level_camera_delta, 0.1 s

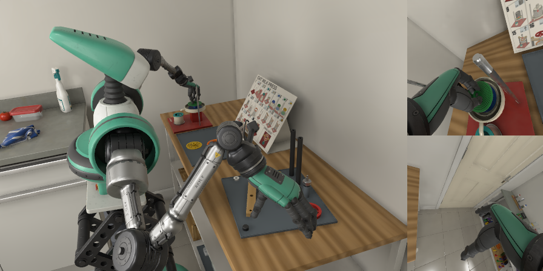R 126 490 558, -1 100 0, 92 0 -40, 96, tips 15 -12 123, 21 106 124, 4 106 125, -13 107 122, -28 104 102. L -108 680 1835, 1 100 0, -72 1 -70, 13, tips 16 -32 124, 21 -60 126, 4 -60 126, -12 -53 122, -27 -55 109. Base. Camera 816, -4 44 90, 100 8 0

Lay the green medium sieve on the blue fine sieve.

R500500500 L500505499500500500488t502482494i499512496m500506498r500500500l500500500 B500500500
